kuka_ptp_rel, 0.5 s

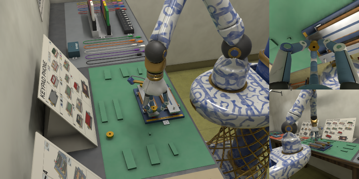R joints 37 29 57 126 -36 44 -167, 411 71 60, -1 0 -100, -86 -52 1, 21, tips 0 -19 146, 16 9 147, -16 9 146. Torso joints 503. Base. Camera 662 822 768, -18 -77 -62, -97 23 -1

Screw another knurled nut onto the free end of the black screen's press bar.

PTP_REL {A1 0.70, A2 1.65, A3 1.14, A4 0.11, A5 -2.57, A6 0.25, A7 2.07}
GRIP(6.6)
SET_thumb({thumb_x 1.0, thumb_y -0.1, thumb_z -0.2})
